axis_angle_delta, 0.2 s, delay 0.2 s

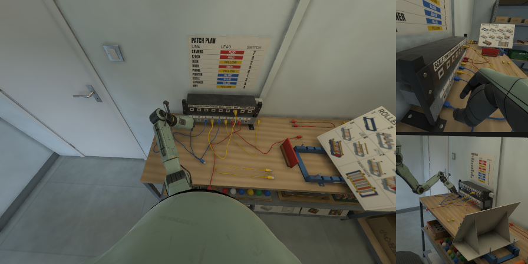R 728 92 86, 53 -5 -84, -9 -100 0, 16, tips 20 31 149, 20 81 150, 8 53 90, -14 48 80. Base. Head 2 51. Camera 106 3 768, 63 3 -78, 4 -100 0

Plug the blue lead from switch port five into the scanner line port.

position: -0.1 0.0 -1.5; rotation: -0.06 -0.38 -0.92 1.6; gripper: 1.7; thumb: 0.0 0.0 0.0; index: 0.0 0.0 0.0; middle: 0.0 0.0 0.0; ring: 0.0 0.0 0.0
base: 0.0 0.0 0.0
